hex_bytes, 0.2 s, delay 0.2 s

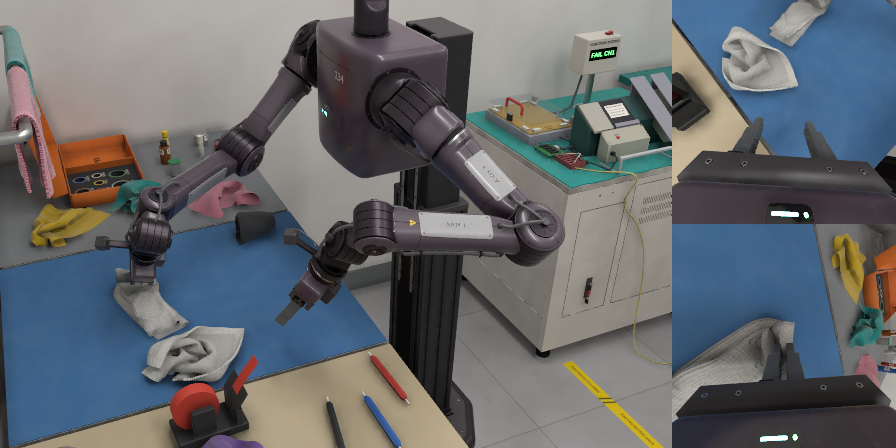R -447 912 1364, -39 76 53, -12 -61 79, 7. L -93 853 1148, -53 82 20, 35 0 94, 59. Base. Camera 1744, 0 50 86, 100 1 0

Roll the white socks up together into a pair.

80179B7F6757845781F3D7FD7FC80080080080076F800800800
